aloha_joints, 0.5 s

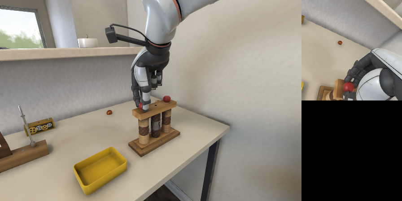R joints -6 -14 117 -37 55 25, 546 6 178, -1 0 -100, 93 -38 -1, 18, tips 21 46 177, 35 87 178, 8 85 178, -14 58 81, -31 59 73. Torso joints 347. Base. Camera 186 276 360, 72 -60 -36, -65 -76 -1
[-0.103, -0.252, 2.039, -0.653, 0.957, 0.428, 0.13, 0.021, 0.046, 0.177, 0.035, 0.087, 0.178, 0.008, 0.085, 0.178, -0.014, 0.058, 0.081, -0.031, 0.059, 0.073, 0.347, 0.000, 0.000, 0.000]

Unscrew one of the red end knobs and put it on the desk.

[0.089, -0.255, 2.038, -0.040, 0.850, -0.524, 0.03, 0.023, 0.063, 0.172, 0.032, 0.075, 0.175, 0.008, 0.079, 0.175, -0.014, 0.062, 0.079, -0.031, 0.060, 0.073, 0.348, 0.000, 0.000, 0.000]
